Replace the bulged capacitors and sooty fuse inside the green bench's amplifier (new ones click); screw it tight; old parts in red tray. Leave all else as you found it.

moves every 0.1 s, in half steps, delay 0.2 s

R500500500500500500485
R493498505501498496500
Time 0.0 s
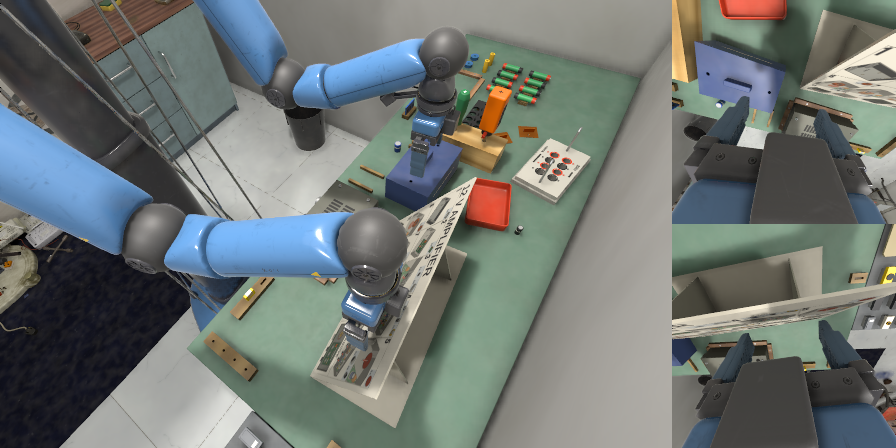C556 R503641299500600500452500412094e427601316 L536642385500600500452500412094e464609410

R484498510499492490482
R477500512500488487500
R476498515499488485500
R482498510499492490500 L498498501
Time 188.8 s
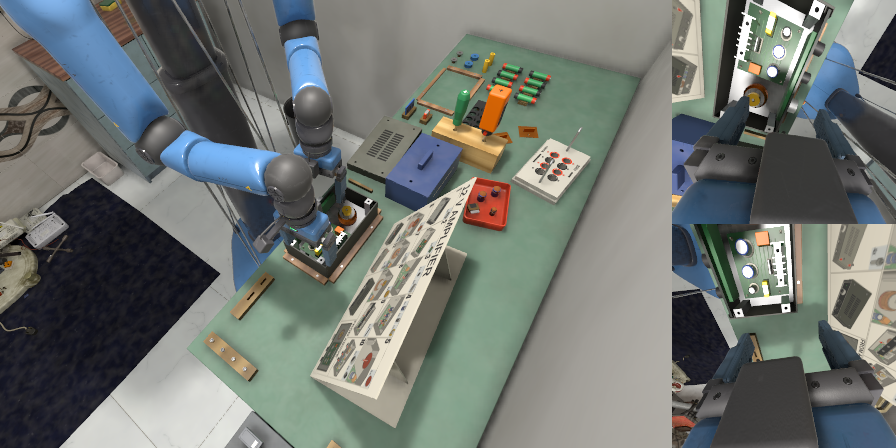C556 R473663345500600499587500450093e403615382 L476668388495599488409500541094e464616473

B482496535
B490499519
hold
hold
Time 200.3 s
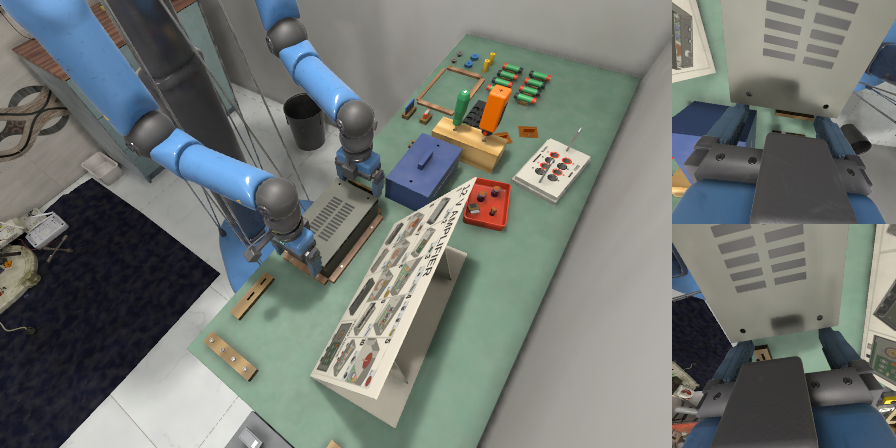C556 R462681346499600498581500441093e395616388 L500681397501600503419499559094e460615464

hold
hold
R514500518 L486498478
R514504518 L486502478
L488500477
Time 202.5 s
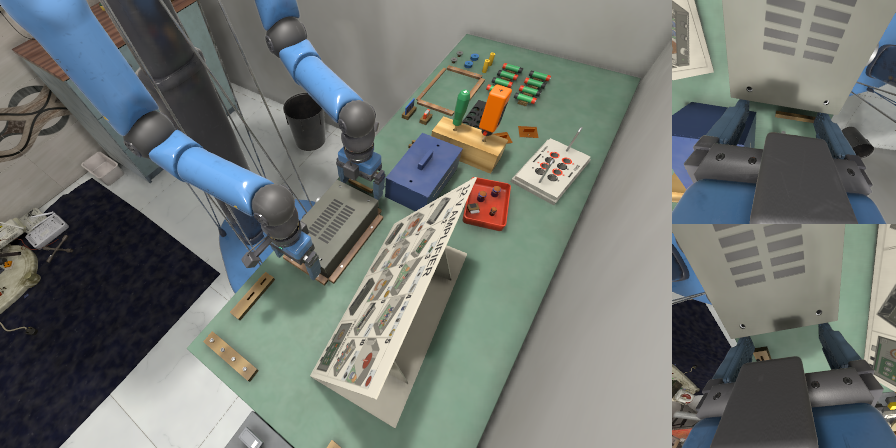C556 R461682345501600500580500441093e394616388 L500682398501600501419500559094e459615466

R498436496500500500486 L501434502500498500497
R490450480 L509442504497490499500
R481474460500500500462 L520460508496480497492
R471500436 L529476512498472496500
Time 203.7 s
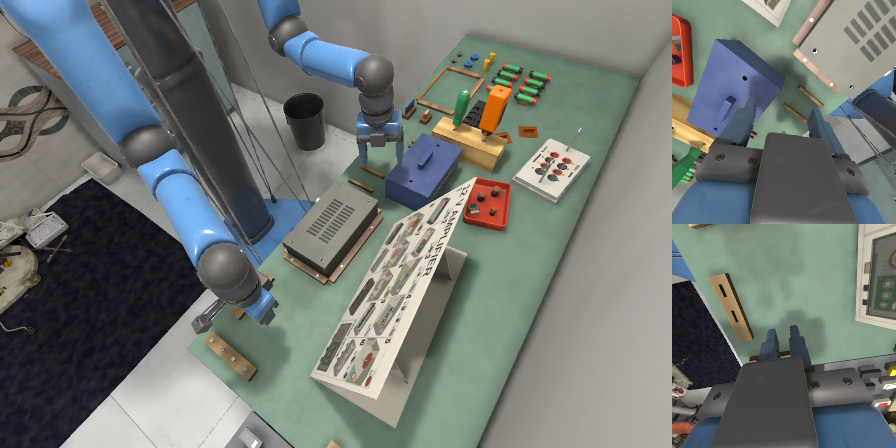C556 R445678310501600500581500441018e399614377 L515663404508600497401509512075e460615468

R465520424 L537490515497464495496
R473514444 L537490515495464496500
R485508467 L535488516495466494500
R493504486 L535488516496466493500
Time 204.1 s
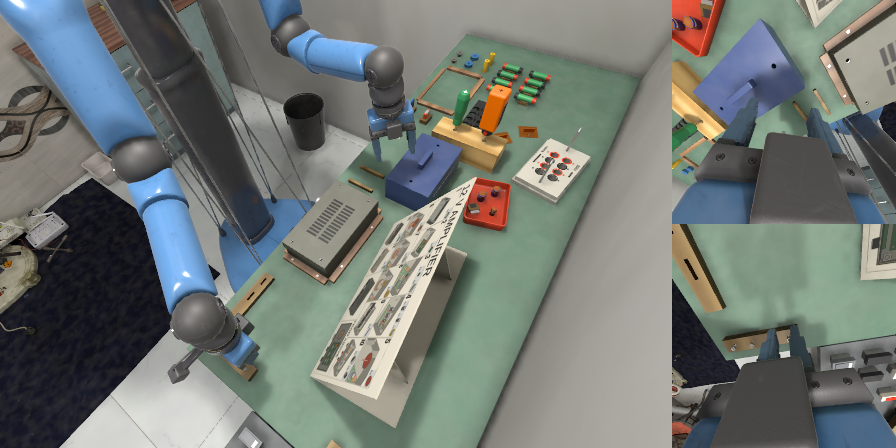C556 R437683293501600500580500441018e401610364 L523661407514599497402513484071e462615467

L535488516497464495500
L536488517497464495500
L535488516496466493500
L535488516495466494500
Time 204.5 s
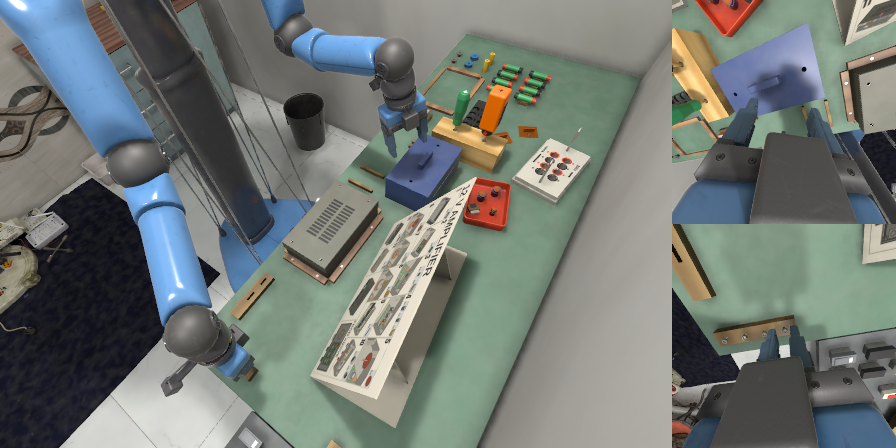C556 R436684290501600500581499441018e402609360 L531658410519598498411516458071e464614467

L533488516495466496500
L527492513498472496500
L518494509498480496500
L509496504
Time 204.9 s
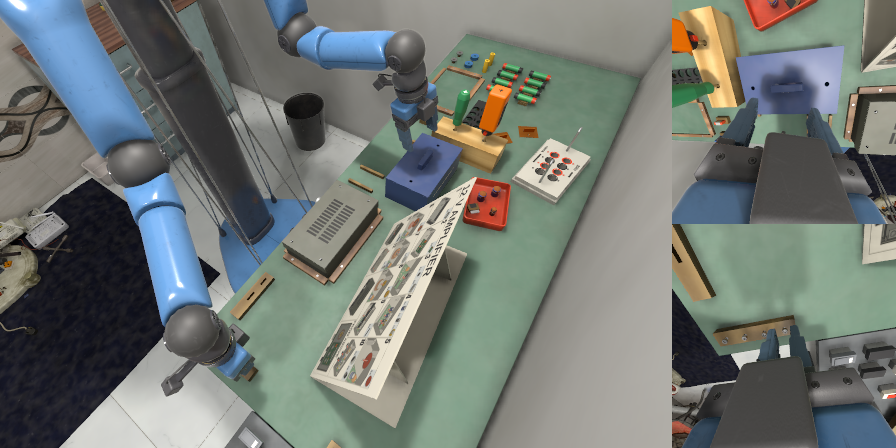C556 R436684290501600500581499441018e402609361 L539656413523597501425518437071e466614466

hold
hold
R500508500
R500516500501498502500
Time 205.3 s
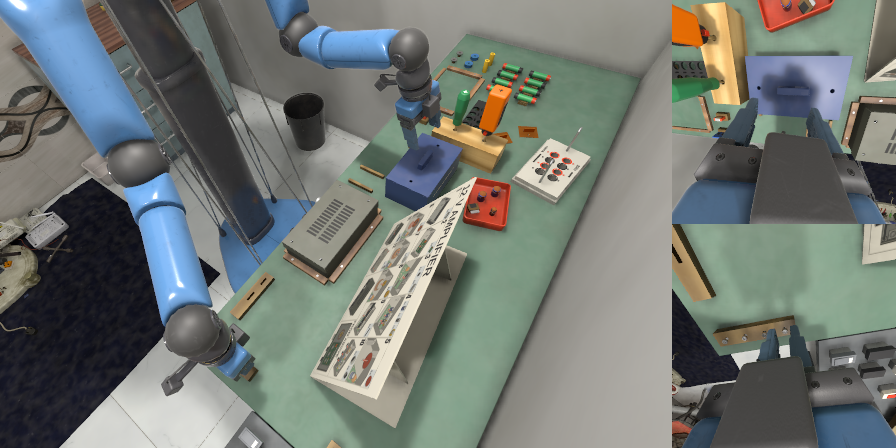C556 R436684290501600500581499441018e402609361 L540655414524597501429518432071e467614465

R501520502
R501520502
R500518500
R500512500
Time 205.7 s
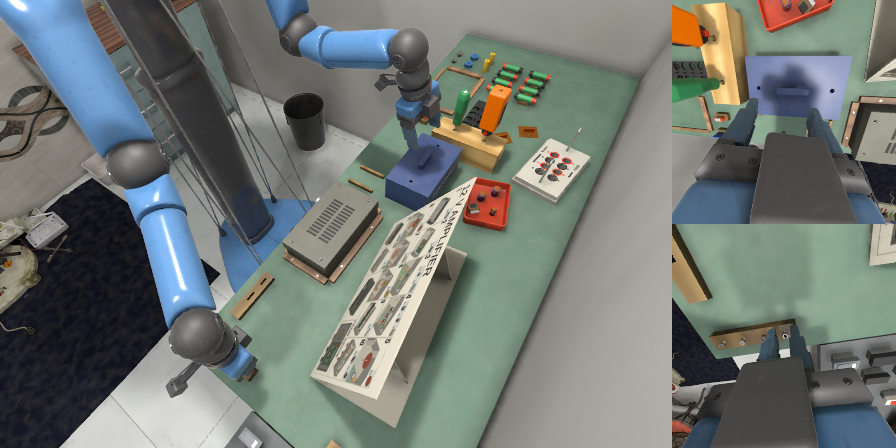C556 R436688290500600500581500441018e403608360 L540655414524597501429518432071e467614465

R500506500
hold
hold
R500498500500500500481
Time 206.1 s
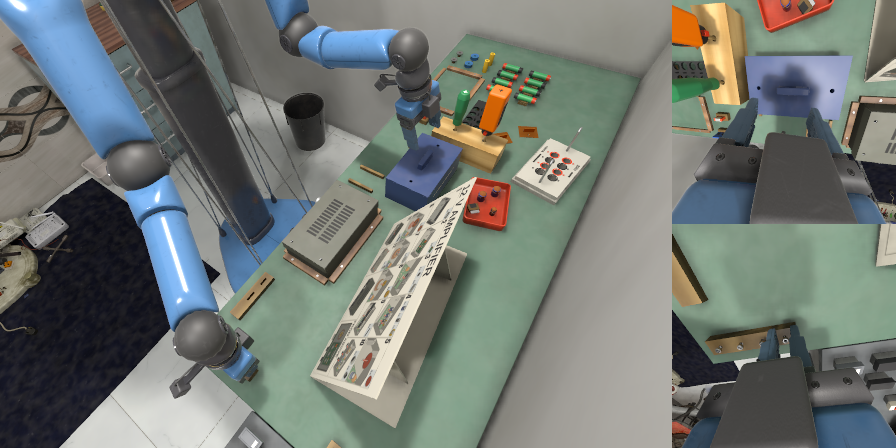C556 R436690290500600500581500441018e403608359 L540655414524597501429518432071e467614465

hold
hold
hold
hold
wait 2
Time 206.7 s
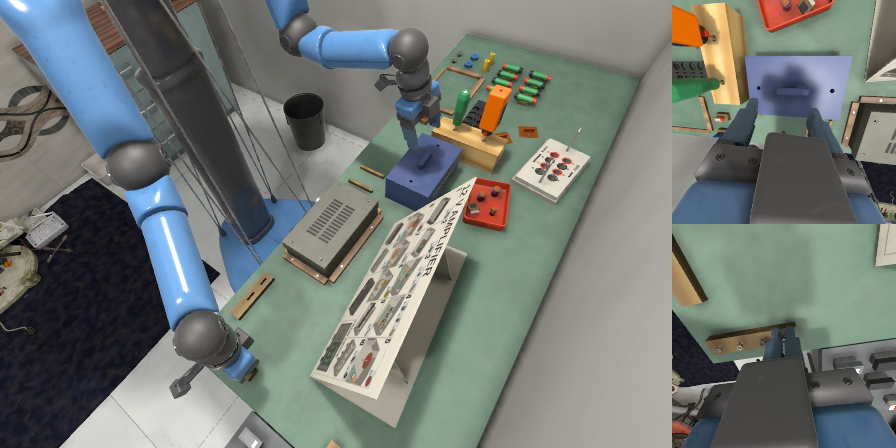C556 R436690290500600500581500441007e403608359 L540655414524597501429518432071e467614465

hold
R500492500
R498482501
R499468503
R503458505
R520460526
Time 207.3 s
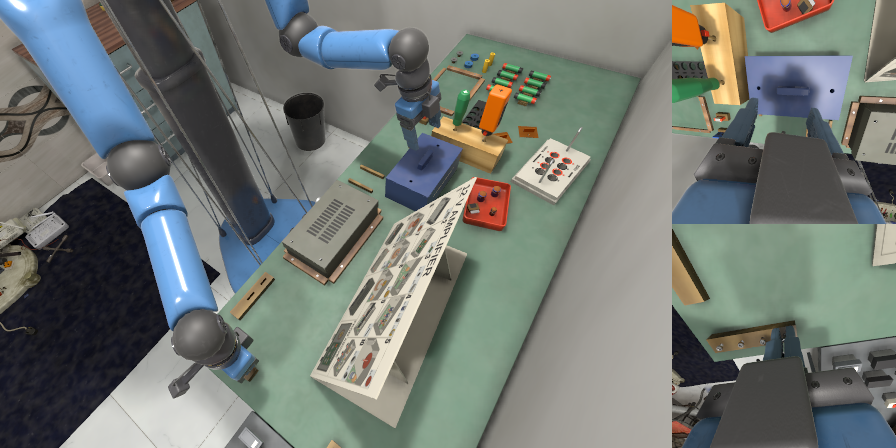C556 R436688290500600500581500441007e403608359 L540655414524597501429518432071e467614465

R538466550
R551468568
R557470579
R558474580
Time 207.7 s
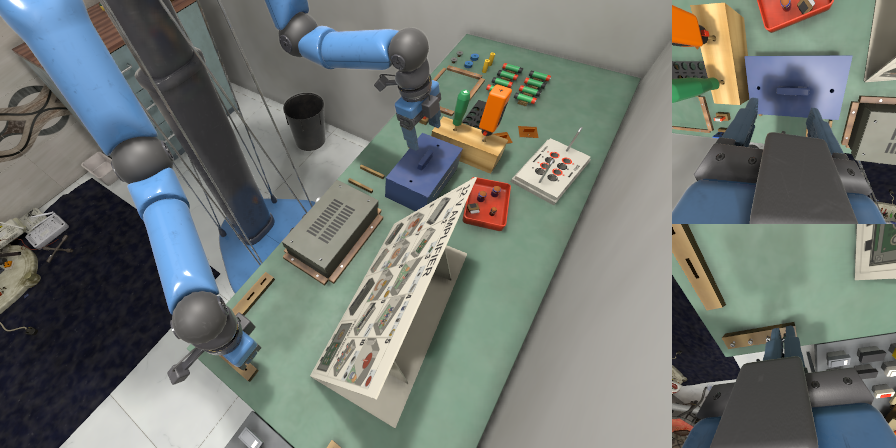C556 R440680295500600500581500441007e402610365 L540655414524597501429518432071e467614465

R558474580
R558474580
R558476580
R558476580
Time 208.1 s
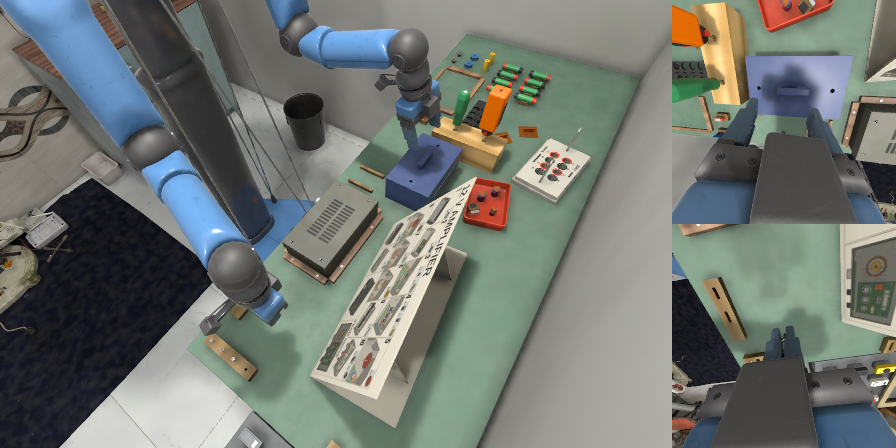C556 R453673313500600500581500441007e402613374 L540655414524597501429518432071e467614465

R558478580
R558480580
R559480582
R559484582
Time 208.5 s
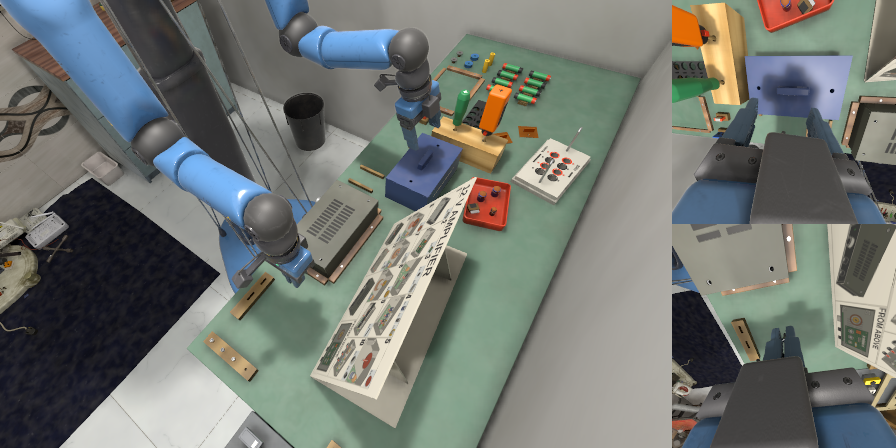C556 R465668331500600500581500441007e403614380 L540655414524597501429518432071e467614465

R560486581
R560490581
R559494582
R560498584
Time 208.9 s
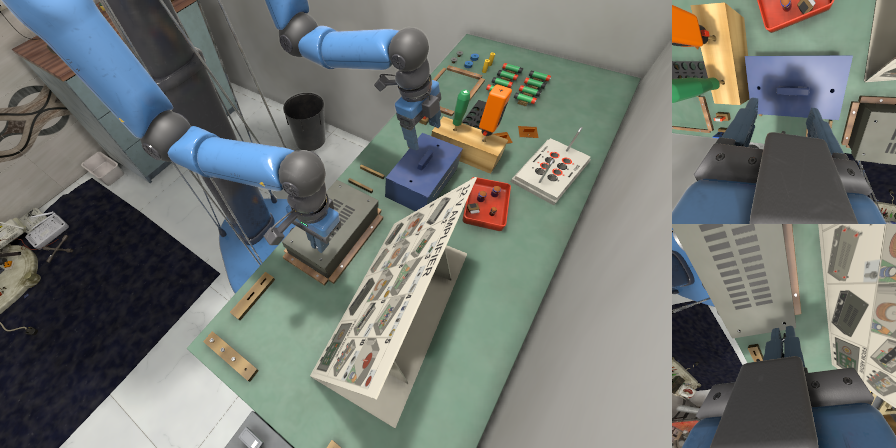C556 R478665349500600500581500441007e407613383 L540655414524597501429518432071e467614465

R560498584
R559504582
R559508582
R556512577
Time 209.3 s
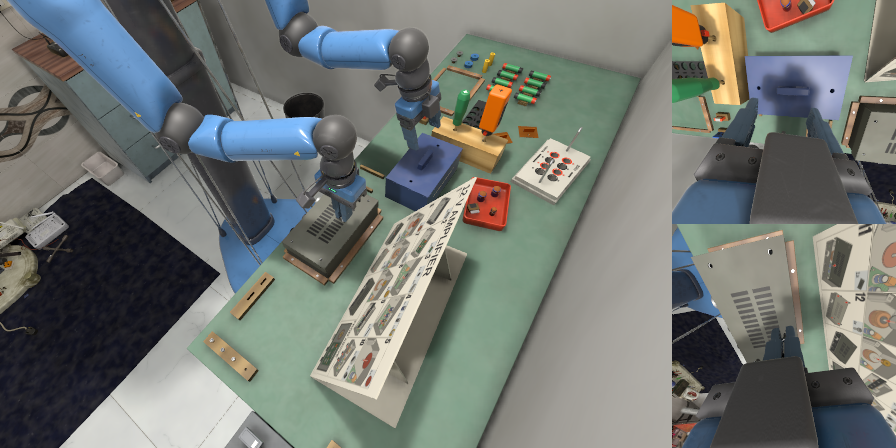C556 R492664367499600500581500441007e415612386 L540655414524597501429518432071e467614465

R549514567
R529522543
R513530520
R503530505
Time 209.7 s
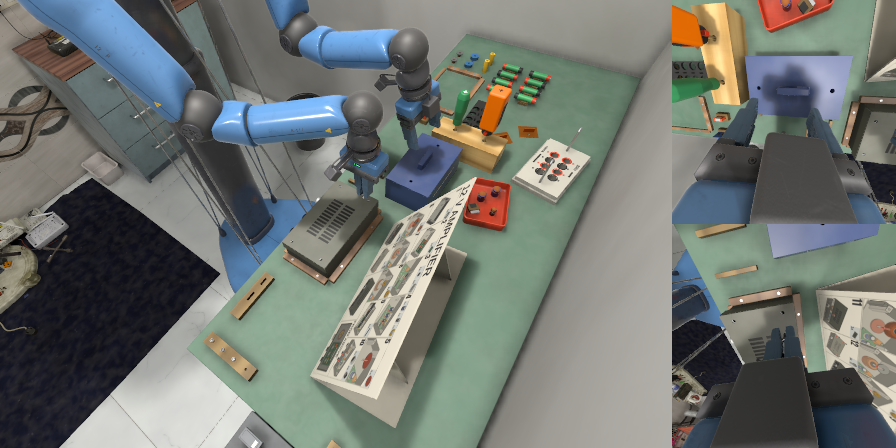C556 R504667384499600500581500441007e424608390 L540655414524597501429518432071e467614465

R500524500
R499514498
hold
R500500500
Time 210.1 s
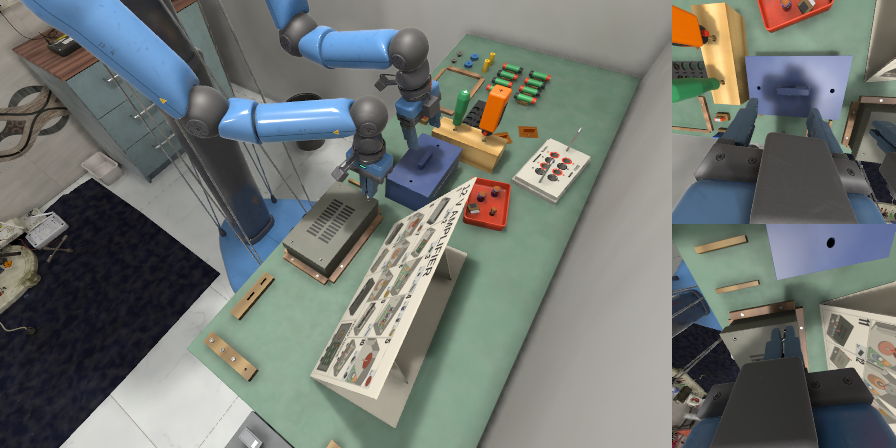C556 R505673386500600500581501441007e426607391 L540655414524597501429518432071e467614465

hold
hold
hold
hold
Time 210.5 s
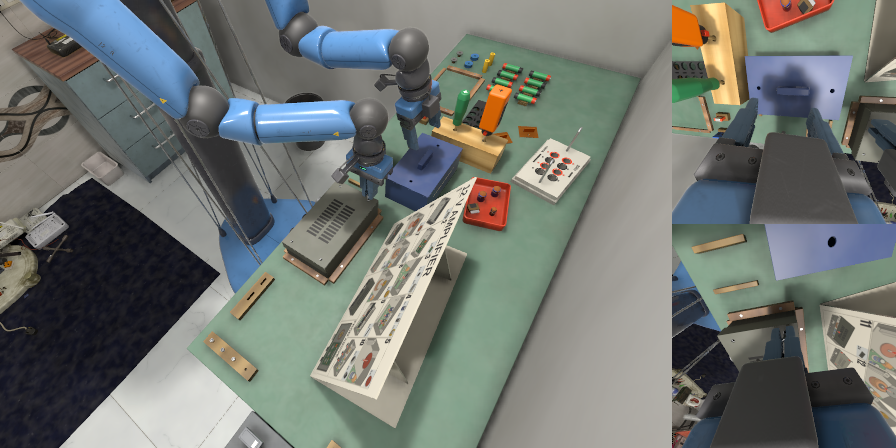C556 R505673386500600500581500441007e426607391 L540655414524597501429518432071e467614465

R499504498
R499508498
R500508500
R500508500
R500508500
R500508500
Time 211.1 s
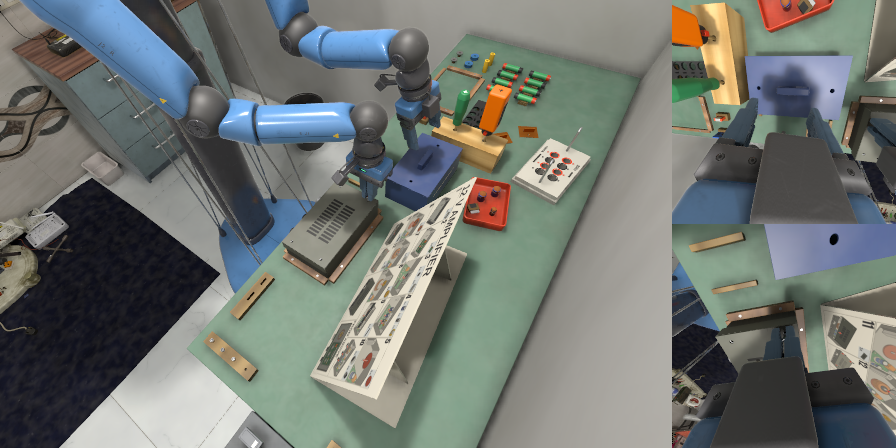C556 R505675386500600500581500441007e426607391 L540655414524597501429518432071e467614465

hold
hold
hold
hold
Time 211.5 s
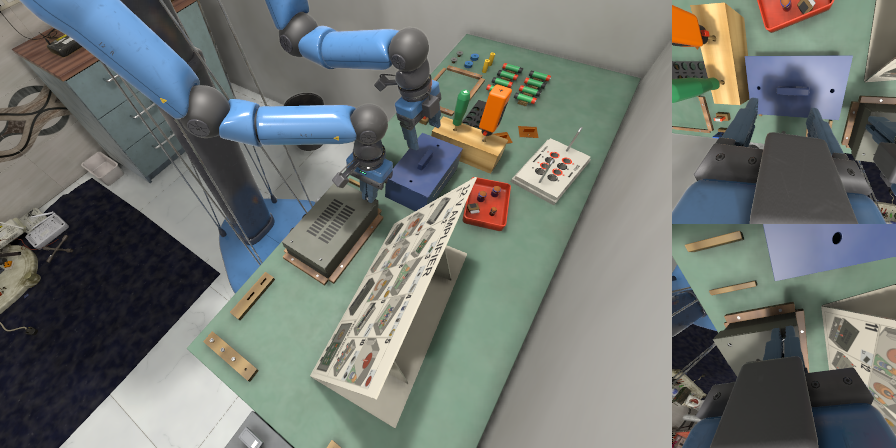C556 R505676386500600500581500441007e426607391 L540655414524597501429518432071e467614465

R500504500
R500506500500500500510
R500504500
hold
hold
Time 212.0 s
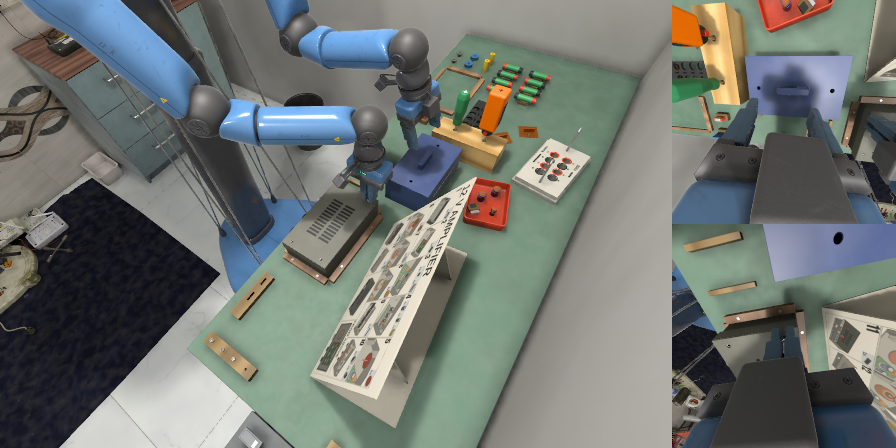C556 R505677386500600500581500441007e427607391 L540655414524597501429518432071e467614465

hold
hold
R500486500
R496472497
R481464481
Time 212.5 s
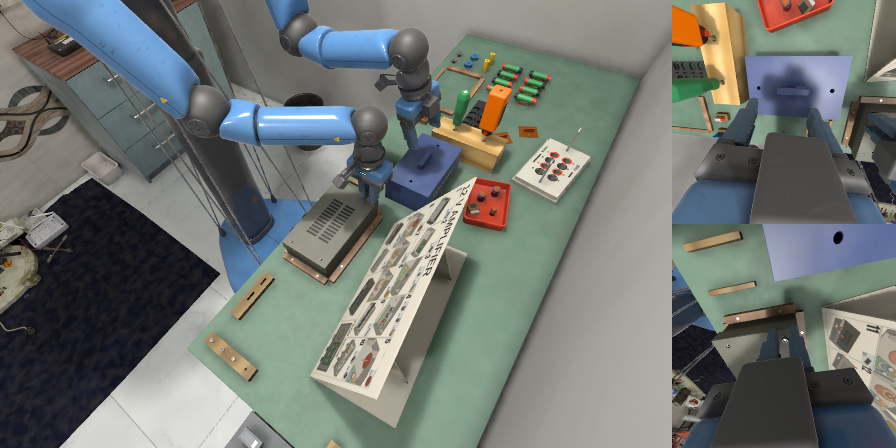C556 R505677386500600500581500441017e427607391 L540655414524597501429518432071e467614465

R464466462
R450472443
R438478429
R432484422
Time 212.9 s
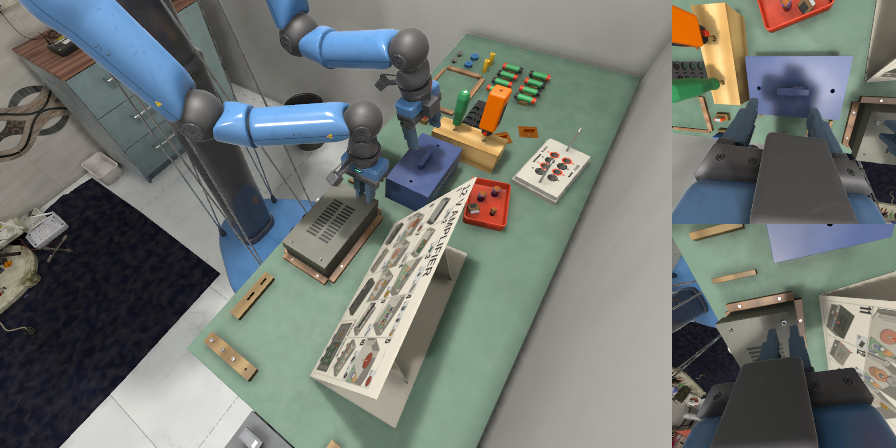C556 R500670380500600500581500441017e419610389 L541655414524597501429518432071e467614465

R432488422
R432494422
R432500422
R434506421
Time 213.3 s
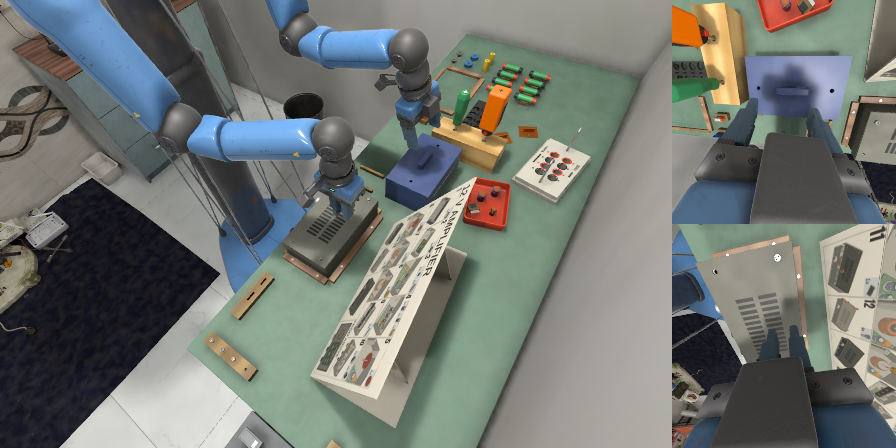C556 R488667365500600501581500441017e411613387 L540655414524597501429518432071e467614465

R434508421
R434512421
R434516421
R434518421
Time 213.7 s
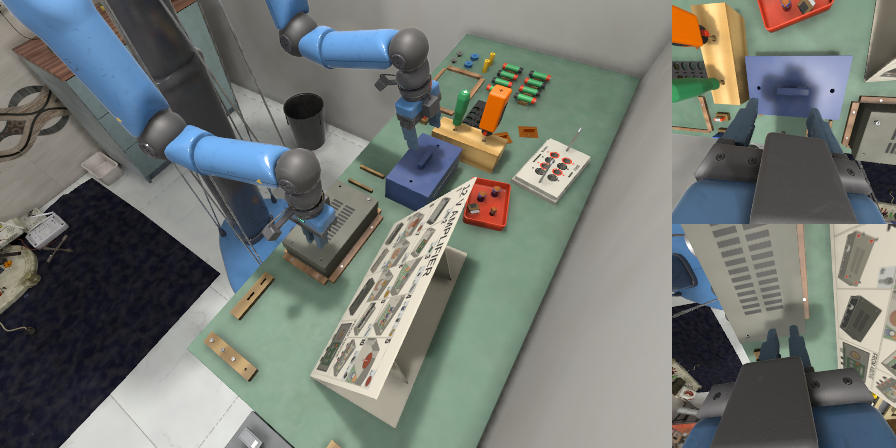C556 R473667348500600501581500441017e402615385 L540655414524597501429518432071e467614465

R437520422
R437522422
R437524422
R437526422
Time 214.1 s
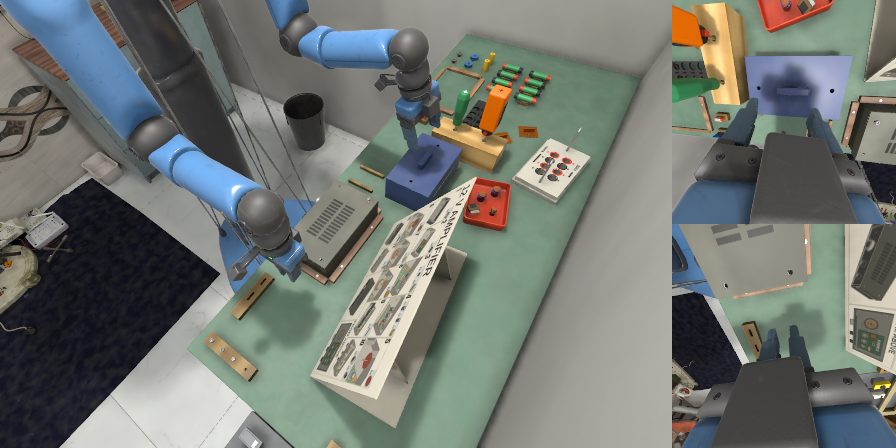C556 R459671331500600501581500441017e398615383 L540655414524597501429518432071e467614465

R437526422
R437528422
R437528422
R441526425
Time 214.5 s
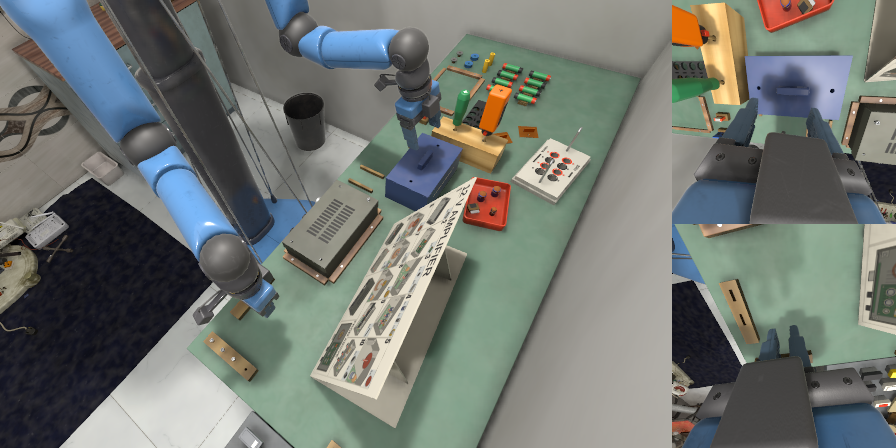C556 R444677314500600501581500441017e397614378 L540655414524597501429518432071e467614465

R447526433
R463530456
R482534478
R495528491
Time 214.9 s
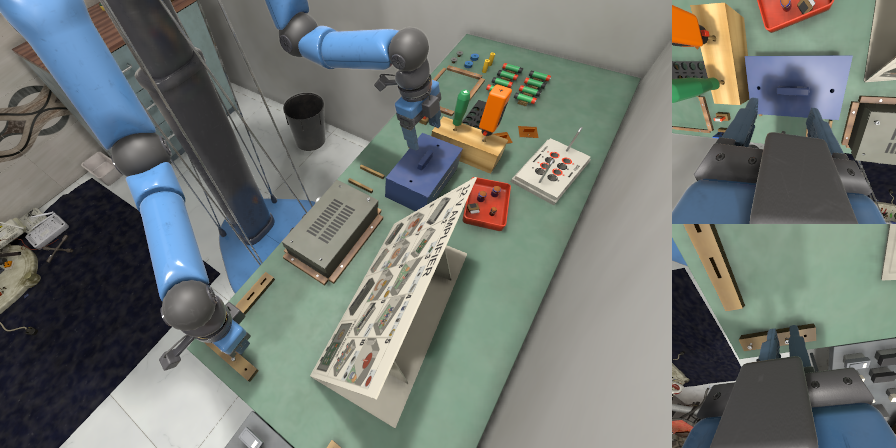C556 R431683298500600501581500441017e398612369 L540655414524597501429518432071e467614465

R499518498
R500508500
hold
R500500500
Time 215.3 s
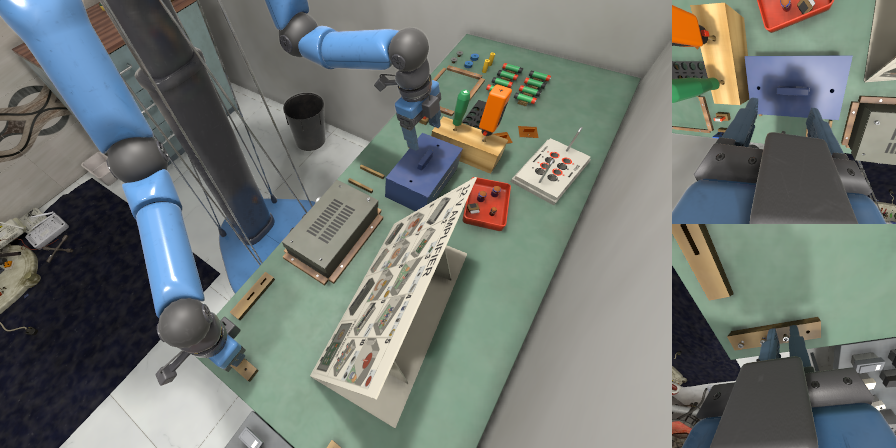C556 R429689295500600501581500441017e398611366 L540655414524597501429518432071e467614465

R500500500500500500482
hold
hold
hold
hold
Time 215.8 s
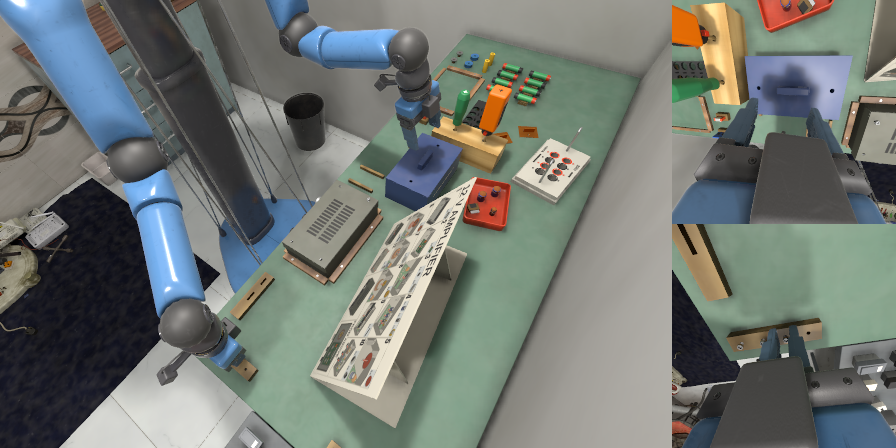C556 R429690295500600500581500441009e398611366 L540655414524597501429518432071e467614465

hold
R500490500
R500480500
R501468502
R504458507
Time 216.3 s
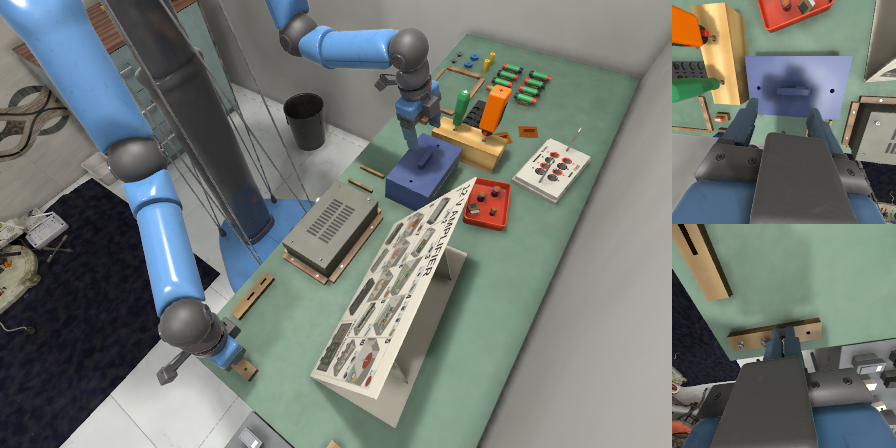C556 R429689295500600500581500441007e398611366 L540655414524597501429518432071e467614465

R516460530
R531466556
R543470574
R551472584
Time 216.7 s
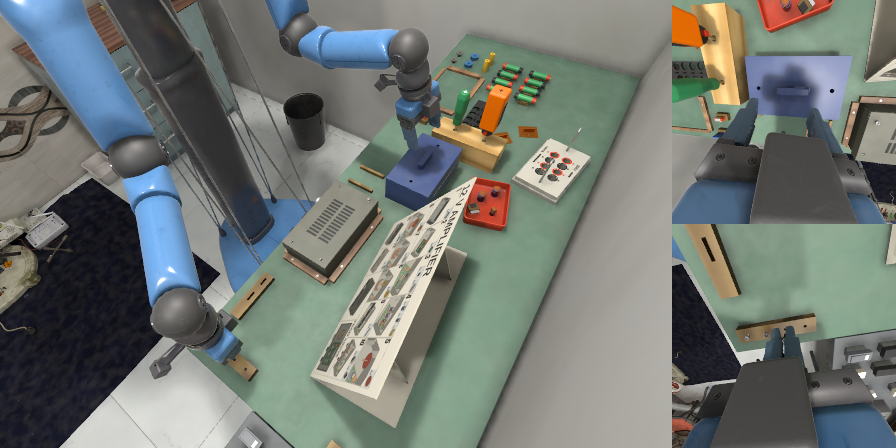C556 R430681298500600500581500441007e397612370 L540655414524597501429518432071e467614465

R552472586
R550474587
R549476585
R550476587
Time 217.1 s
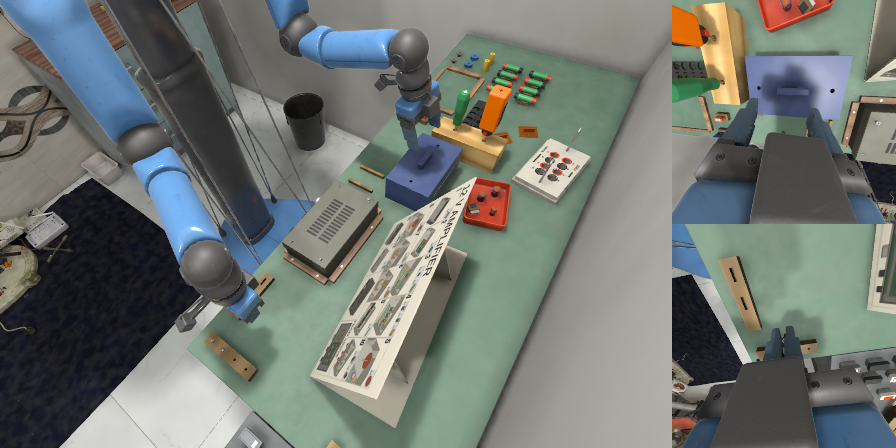C556 R441675315499600500581500441007e395615381 L540655414524597501429518432071e467614465

R551478589
R551480589
R549482590
R551482589
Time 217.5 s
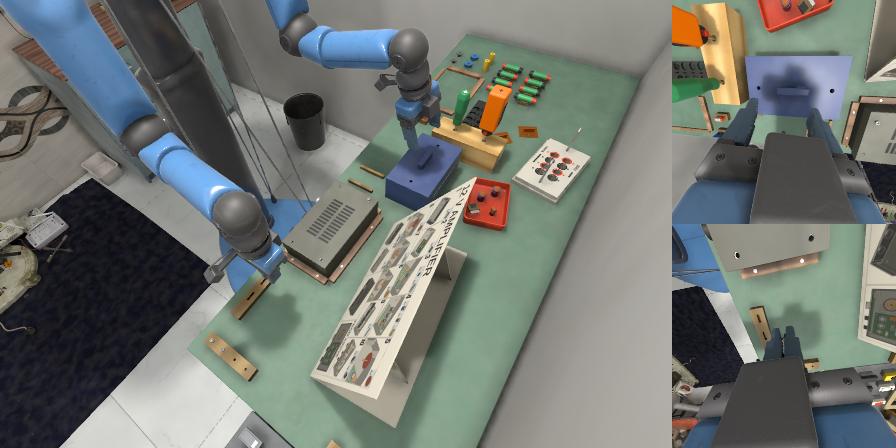C556 R452669334500600500581500441007e393616388 L540655414524597501429518432071e467614465

R551484589
R551488589
R551490589
R550492591
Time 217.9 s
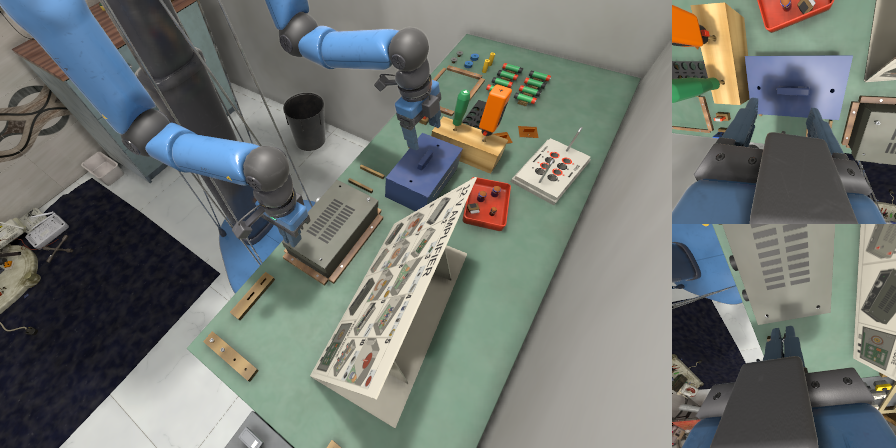C556 R463666354499600500581500441007e392616390 L540655414524597501429518432071e467614465

R552496590
R552500590
R552506590
R552508590
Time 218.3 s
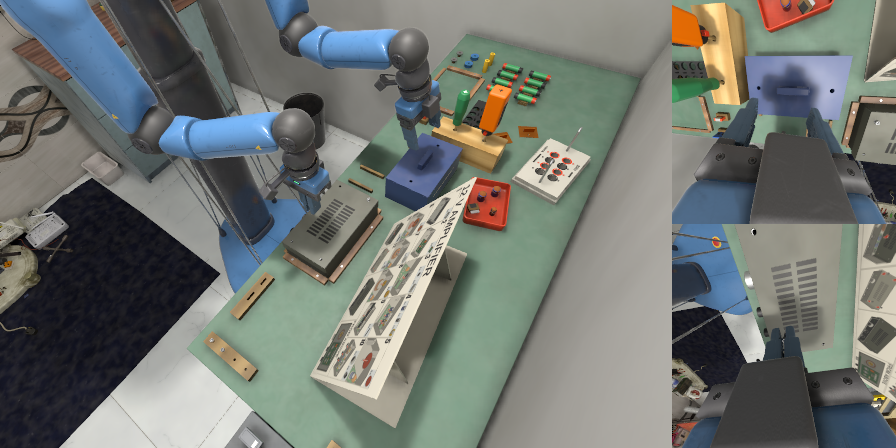C556 R473664373499600500581500441007e396616391 L540655414524597501429518432071e467614465

R546512584
R541516574
R527522547
R513528520
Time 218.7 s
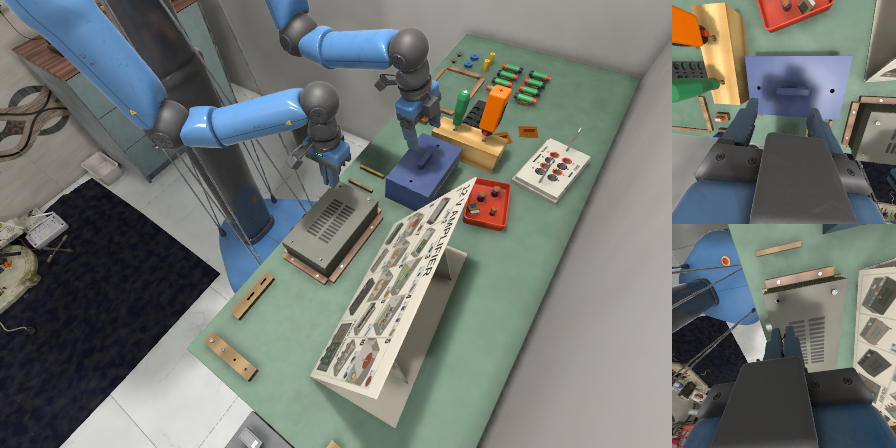C556 R484666392499600500581500441007e404615393 L540655414524597501429518432071e467614465

R503532505
R501526502
R500514500
R500504500
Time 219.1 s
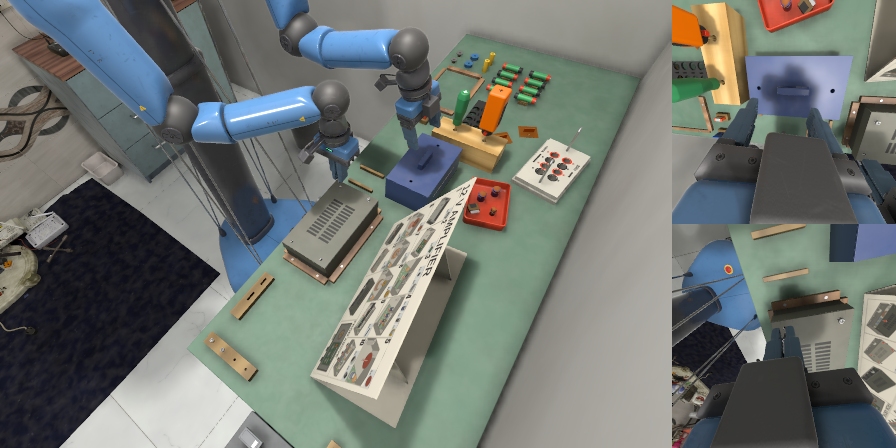C556 R487672399499600500581501441007e408614395 L540655414524597501429518432071e467614465

hold
R500500500
hold
hold
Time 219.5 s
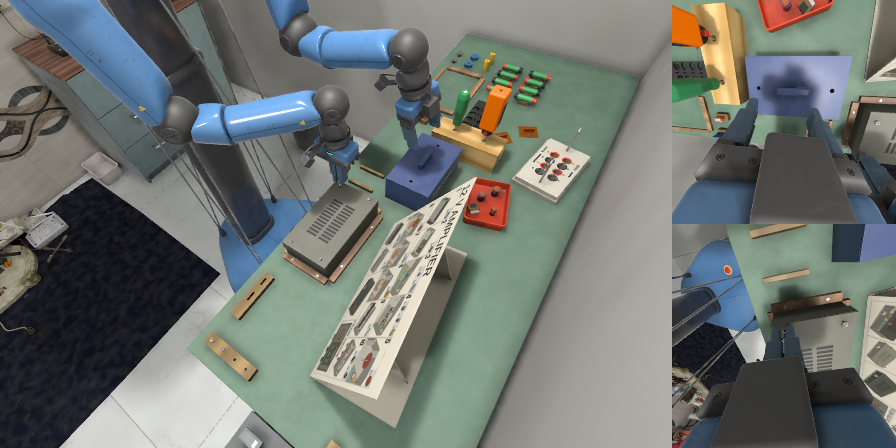C556 R487674399500600500581500441007e408614395 L540655414524597501429518432071e467614465

hold
R500504500
R500508500
R500510500
R500510500
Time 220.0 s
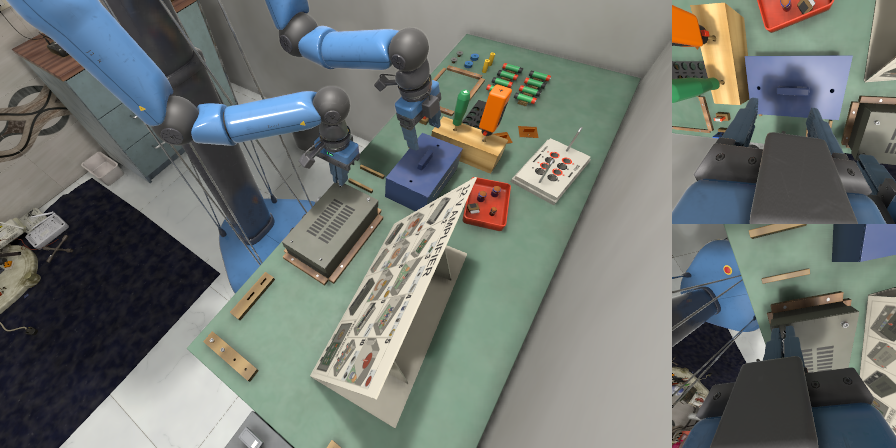C556 R487674399500600500581500441007e408614395 L540655414524597501429518432071e467614465

R498508501
R498506501
R500504500
hold
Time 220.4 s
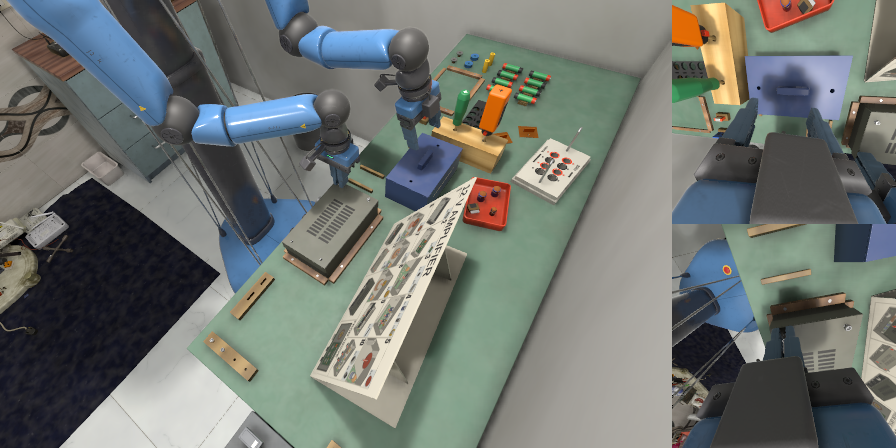C556 R487676399500600500581500441007e408614395 L540655414524597501429518432071e467614465

hold
hold
R500504500
R500506500500500500510
hold
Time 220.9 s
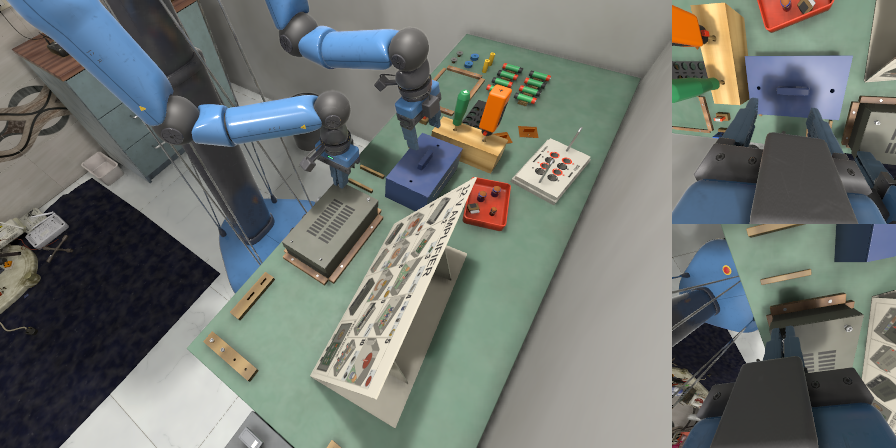C556 R487677399500600500581500441007e408614395 L540655414524597501429518432071e467614465

hold
hold
hold
hold
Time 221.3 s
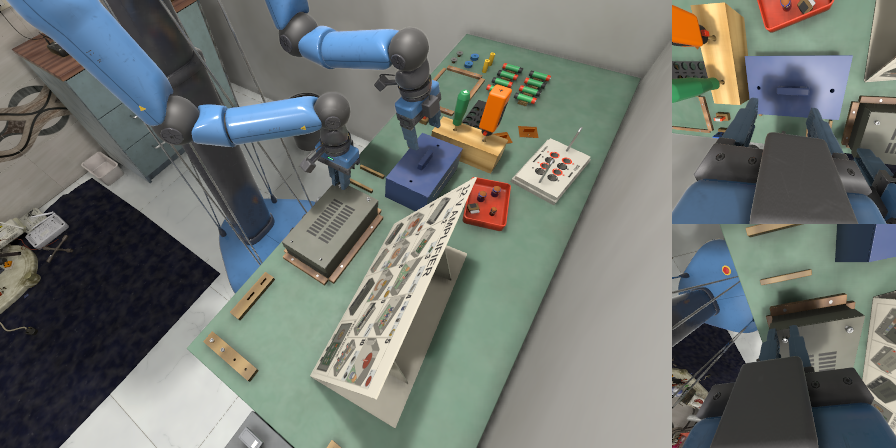C556 R487678399500600500581500441017e408614395 L540655414524597501429518432071e467614465

R498486501
R496472497
R484468479
R472468458
R456472437
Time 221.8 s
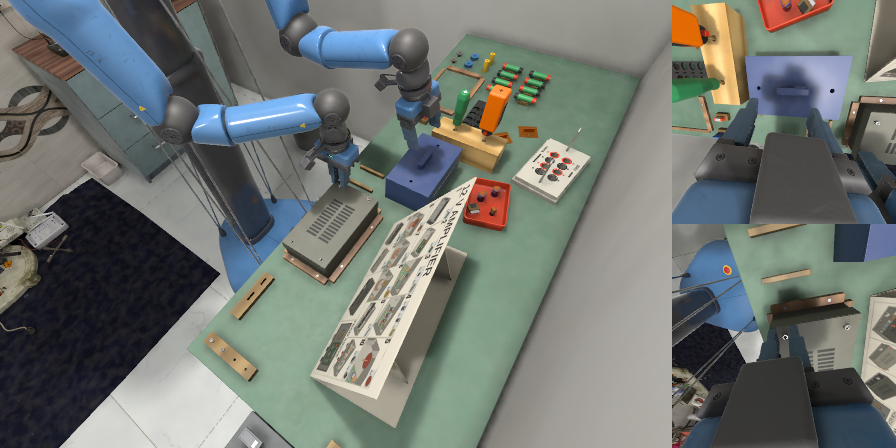C556 R487675399500600500581500441017e407614395 L540655414524597501429518432071e467614465

R448478421
R442484415
R442488415
R444494414
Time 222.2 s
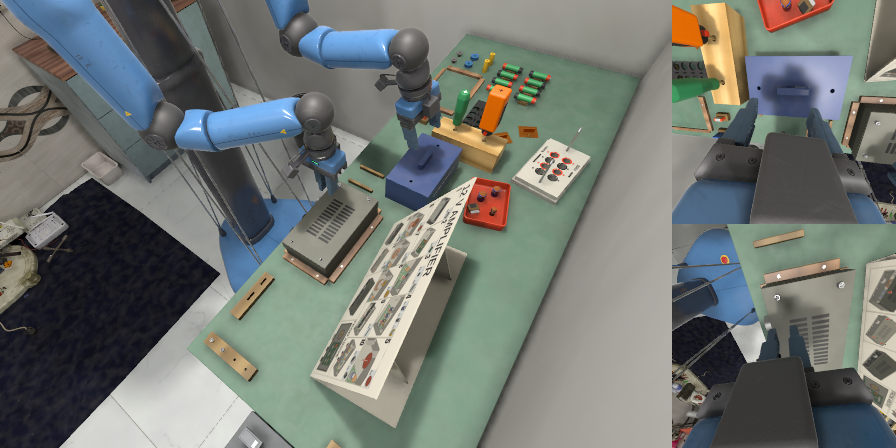C556 R479669386500600501581500441017e399615392 L540655414524597501429518432071e467614465

R444498414
R444504414
R443508412
R443512412
